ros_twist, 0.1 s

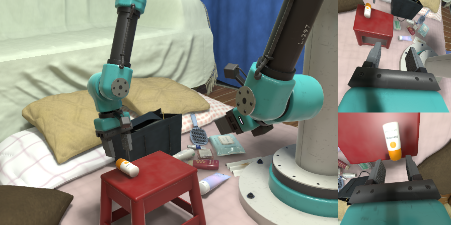R 597 -276 268, -4 20 -98, 99 14 -1, 50. L 453 50 422, -5 -87 -50, -99 -4 17, 60. Camera 987 608 726, -51 -79 -34, -83 56 -4

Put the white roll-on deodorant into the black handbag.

right_twist: {linear: {x: 0.002, y: 0.013, z: -0.086}, angular: {x: -0.05, y: 0.03, z: -0.08}}
right_gripper: {position: 0.050}
left_twist: {linear: {x: 0.000, y: -0.001, z: 0.000}, angular: {x: 0.00, y: 0.00, z: 0.00}}
left_gripper: {position: 0.060}
